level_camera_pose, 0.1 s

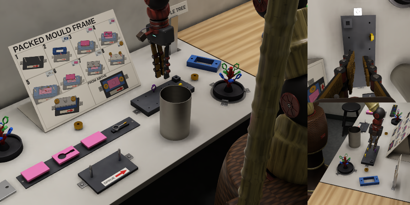R 29 837 1333, 8 99 -7, 67 -11 -74, 18. Camera 1739, 0 59 81, 100 1 0
R507709583508599493567489426018

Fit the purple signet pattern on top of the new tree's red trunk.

R500712581502600499567498426018
